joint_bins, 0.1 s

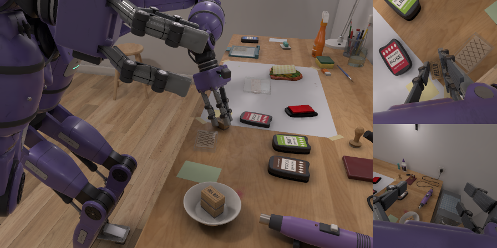R joints 46 64 56 122 -106 90 8, 558 -422 415, 92 21 -32, 22 -98 -1, 128. L joints 113 72 -88 131 -122 61 64, 549 56 40, 38 -23 -90, -51 -86 0, 29. Torso joints 298. Camera 640 -799 533, -21 83 -52, 97 25 0

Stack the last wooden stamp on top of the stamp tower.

128 128 128 128 128 128 128 255 133 129 132 129 137 132 126 0 128
